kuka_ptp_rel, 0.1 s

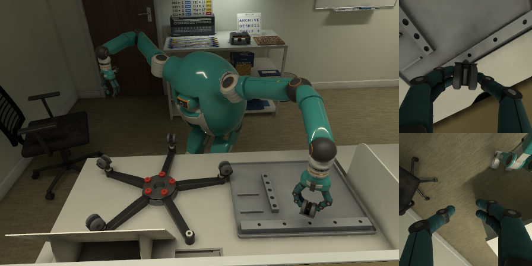R joints 114 139 -85 130 107 -86 -84, 282 -473 192, 1 0 -100, -18 98 0, 38, tips 0 -28 146, 12 27 147, -12 27 146. L joints 80 113 -79 63 -64 79 65, 357 729 145, -3 3 -100, -10 99 3, 36, tips 0 26 145, 12 -27 147, -12 -27 146. Torso joints 381. Base. Camera 1059 845 872, -63 -53 -56, -63 78 -3

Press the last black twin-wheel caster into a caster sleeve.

R: GRIP(38.2)
L: PTP_REL {A1 -0.18, A2 -0.09, A3 0.19, A4 -0.35, A5 0.27, A6 0.09, A7 3.13}
L: GRIP(21.2)
